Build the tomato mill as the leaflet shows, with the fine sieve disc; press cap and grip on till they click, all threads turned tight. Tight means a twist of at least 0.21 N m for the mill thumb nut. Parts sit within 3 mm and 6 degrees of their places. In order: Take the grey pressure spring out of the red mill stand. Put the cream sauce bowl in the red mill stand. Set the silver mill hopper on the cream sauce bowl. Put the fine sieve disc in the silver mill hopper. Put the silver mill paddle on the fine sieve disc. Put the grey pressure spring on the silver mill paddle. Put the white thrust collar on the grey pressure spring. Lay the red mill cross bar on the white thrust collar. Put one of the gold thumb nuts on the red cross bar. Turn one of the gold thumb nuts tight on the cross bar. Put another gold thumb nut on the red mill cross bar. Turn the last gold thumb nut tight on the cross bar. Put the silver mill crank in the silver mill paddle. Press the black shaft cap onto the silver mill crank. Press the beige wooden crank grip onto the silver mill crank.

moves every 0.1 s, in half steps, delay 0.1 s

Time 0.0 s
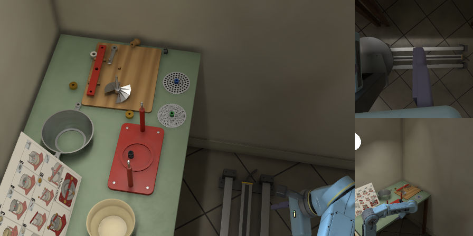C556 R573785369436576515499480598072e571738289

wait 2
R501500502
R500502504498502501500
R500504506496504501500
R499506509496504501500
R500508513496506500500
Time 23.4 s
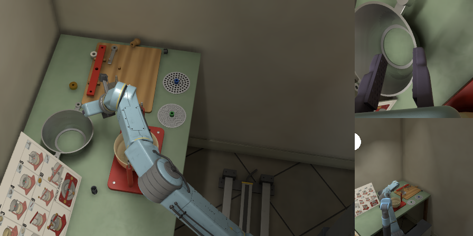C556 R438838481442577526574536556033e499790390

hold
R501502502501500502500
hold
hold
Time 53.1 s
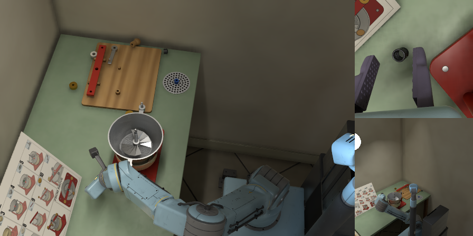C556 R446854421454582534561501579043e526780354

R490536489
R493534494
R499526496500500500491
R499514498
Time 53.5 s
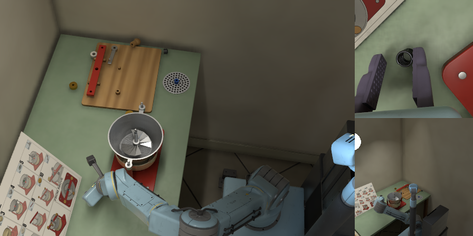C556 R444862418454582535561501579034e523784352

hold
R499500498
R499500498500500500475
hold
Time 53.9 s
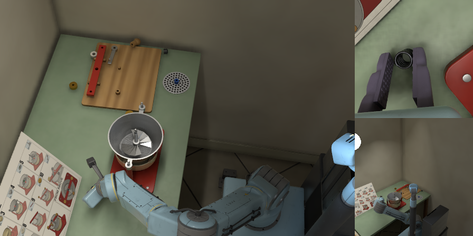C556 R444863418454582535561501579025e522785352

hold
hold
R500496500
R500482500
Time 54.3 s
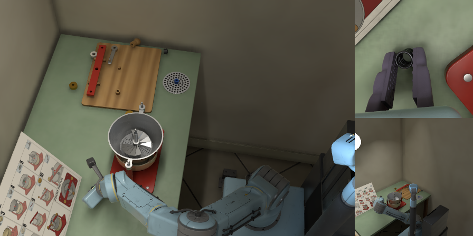C556 R444863418454582535561501579019e522785352

R500466500
R500462500
R500466500
R498480501
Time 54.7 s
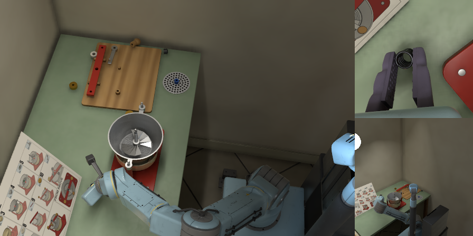C556 R444858418454582534561501579019e524783352

R500492500
hold
hold
R501480504500498500500
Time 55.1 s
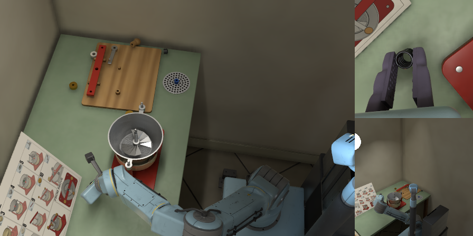C556 R444855418454582535561501579019e525783351

R504456505
R507430506500496500500
R507414508500494500500
R510404509500494500500
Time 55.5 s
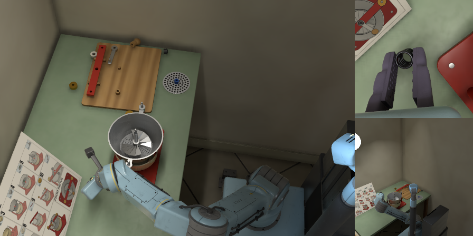C556 R444846419454582534560501580019e528778353

R510400511500494500500
R513402512500494500500
R515406518500494500500
R528416528500490500500e542446540
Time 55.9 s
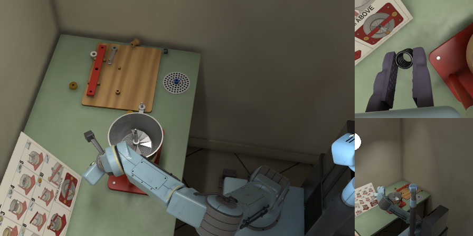C556 R447825421452582531556501583019e536769357

R544432543500488500500e549440552
R558458558500490500500e552442555
R566482563500490500500e552444560
R570494568500488500500
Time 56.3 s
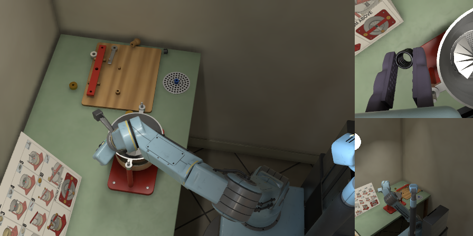C556 R456810430449582528549501587019e546757367

R571498570500488500500
R567500565499490498500
R563502562499492498500
R543514542500494500500
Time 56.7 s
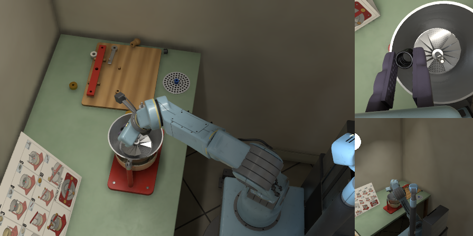C556 R471809445447582523541501591019e558746382

R520524520
R507518506
hold
R500500500500498500500
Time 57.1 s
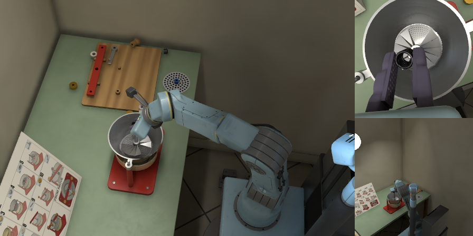C556 R477813451447582522539501592019e562743389

hold
R500498500500500500500
hold
hold
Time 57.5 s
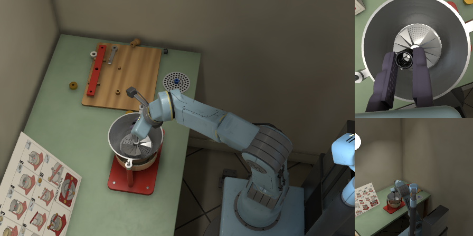C556 R477812452447582521538501592019e562743390

R502506499
R501512497
R501514497
R500514500
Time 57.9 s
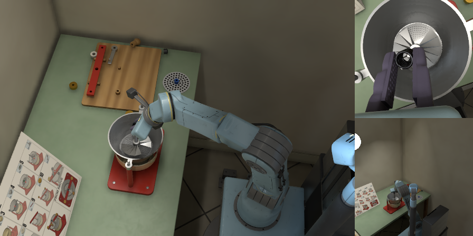C556 R478814451447582521539501592019e562743390

R500512500
R500510500
R500510500
R500510500
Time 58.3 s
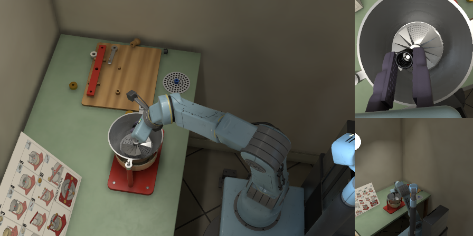C556 R478816451447582521539501592019e561743391

hold
hold
hold
R500512500
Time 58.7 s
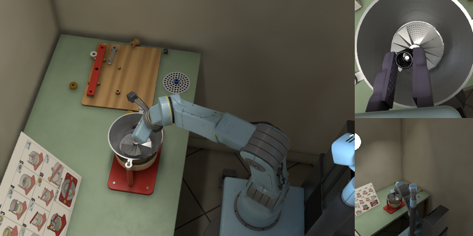C556 R478818451447582521539501592019e561743391

R500524500
R501536502e492500518
R500544500e488500524
R500550500e484500525
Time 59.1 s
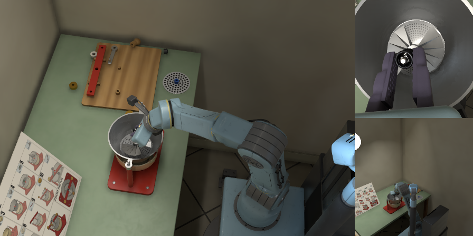C556 R478824451447582522539501592019e560743393

R500546500e483502523
R502530499e489502517
R502514499e496500508
R502504499499500498500e499500503
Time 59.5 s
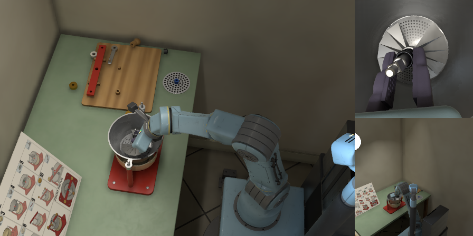C556 R478832451447582522539501592019e557743398

hold
hold
hold
R500500500500500500515
hold
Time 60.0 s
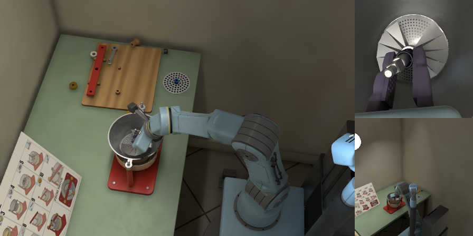C556 R478832451447582521539501592019e556743398

hold
hold
R500488500
R501468504
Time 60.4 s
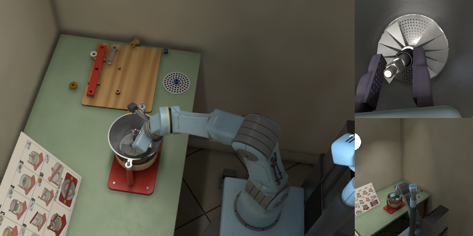C556 R478832451447582521539501592034e556743398

R502444506
R500424504e534494481
R500418500
R500432500
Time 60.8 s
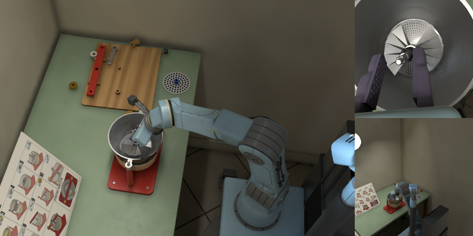C556 R478821452447582521538501592034e562742395

R498456501
R498480501
R500494500
hold
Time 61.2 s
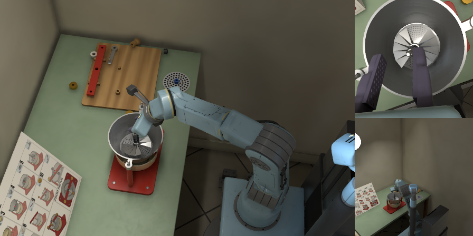C556 R478810452447582521539501592034e564742391

hold
B500499500
B500491500
B500479500
B500466500
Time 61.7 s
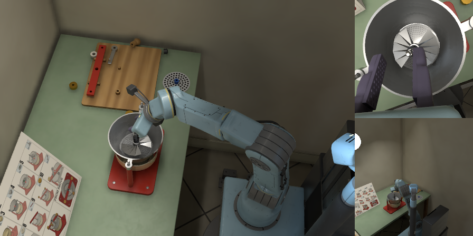C556 R478810453447582522539501592034e564742392

B500456500
B499448500
B499442500
B500440500
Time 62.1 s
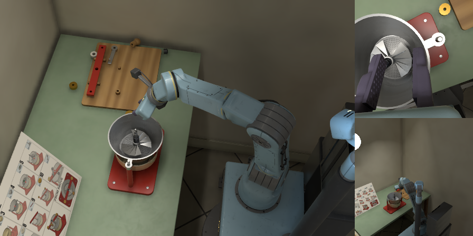C556 R481810471447582521539501592034e567742410

B500439500
B500441500
B500447500
B499453501
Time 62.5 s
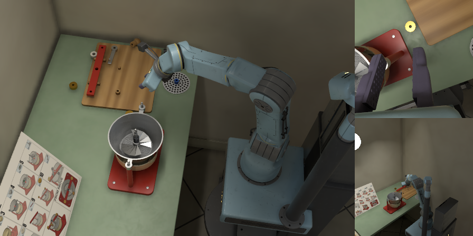C556 R484810498447582521539501592034e571742437

B499462500
B500473500
B500486500
R501500497
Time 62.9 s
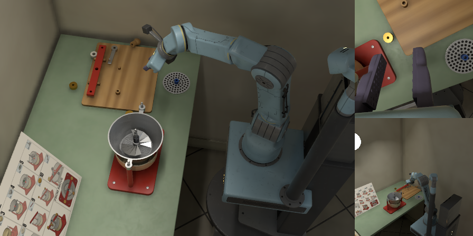C556 R487810515447582521539501592034e573742454

hold
hold
hold
hold
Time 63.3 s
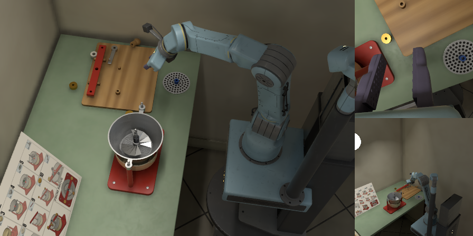C556 R487810516447582521539501592034e573742455

R487508511500498500500
R473518525500496500503e464504524
R468522533e449510517
R467524531500496500500e439516508
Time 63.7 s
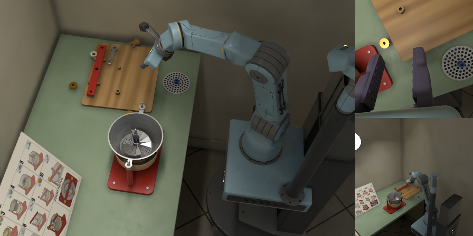C556 R483813519447582520537501593037e569743458

R465524532e436522505
R462526535500496500500e427528504
R452530543500494500500e416534516
R445538552500492500504e416536533
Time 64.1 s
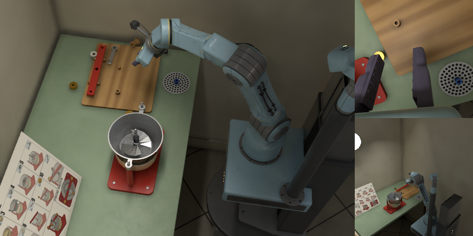C556 R475818527446582519534500594037e555747459

R439542559500492500500e417540546
R435542560501492502505e419546551
R434544563501492502500
R436544562501492502500
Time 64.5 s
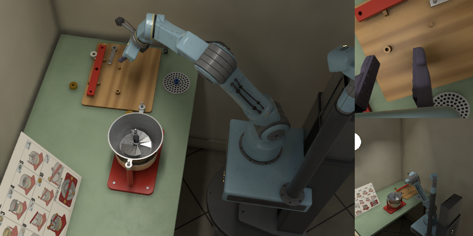C556 R461828540445582516528501596043e536757468

R436544562500492500500
R435542560500492500504
R435542560501492502500
R433542561501492502500
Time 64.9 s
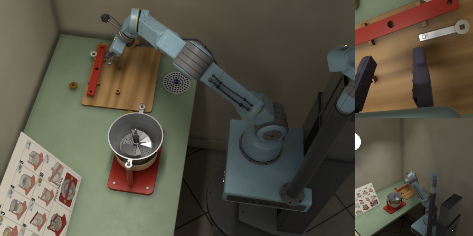C556 R446837553444582512523501597047e521770481

R431544562501492502500
R433542561501492502504
R435542560500492500500
R439540555500492500500
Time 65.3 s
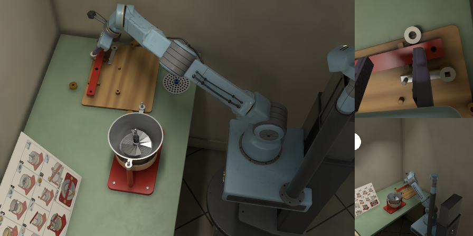C556 R432847567443582509517501599051e510786496

R458540535
R480536516
R492516501
R497506499
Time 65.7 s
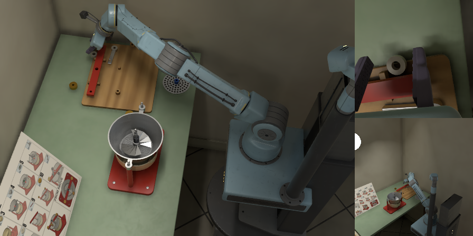C556 R425855573443582507514501599051e506801508

hold
hold
R501504497500502496500
R504508494500504489495
